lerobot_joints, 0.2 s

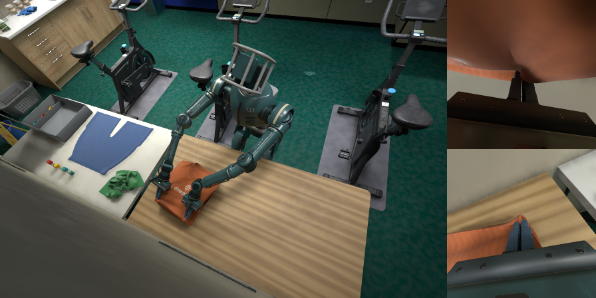R joints 82 12 -109 36 73 -26 -141, 781 -162 882, 76 9 -64, 10 -99 -2, 3. L joints 83 0 -112 40 -130 45 77, 748 68 882, 77 10 -63, -13 99 0, 5. Torso joints 374. Base. Camera 736 542 2079, -33 -42 -85, -64 76 -13
{"right_j1.pos": 82.2, "right_j2.pos": 12.0, "right_j3.pos": -108.8, "right_j4.pos": 35.8, "right_j5.pos": 73.0, "right_j6.pos": -26.1, "right_j7.pos": -141.1, "right_grip.pos": 3, "left_j1.pos": 83.2, "left_j2.pos": 0.2, "left_j3.pos": -111.9, "left_j4.pos": 40.1, "left_j5.pos": -130.3, "left_j6.pos": 44.6, "left_j7.pos": 76.9, "left_grip.pos": 4, "t1.pos": 374.0, "forward.pos": 0.0, "left.pos": 0.0, "turn_left.pos": 0.0}

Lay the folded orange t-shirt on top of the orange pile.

{"right_j1.pos": 80.9, "right_j2.pos": 10.5, "right_j3.pos": -108.1, "right_j4.pos": 32.5, "right_j5.pos": 75.1, "right_j6.pos": -26.0, "right_j7.pos": -144.4, "right_grip.pos": 1, "left_j1.pos": 82.2, "left_j2.pos": -0.9, "left_j3.pos": -111.8, "left_j4.pos": 37.2, "left_j5.pos": -129.4, "left_j6.pos": 43.7, "left_j7.pos": 75.2, "left_grip.pos": 3, "t1.pos": 373.3, "forward.pos": -0.1, "left.pos": 0.1, "turn_left.pos": 0.0}
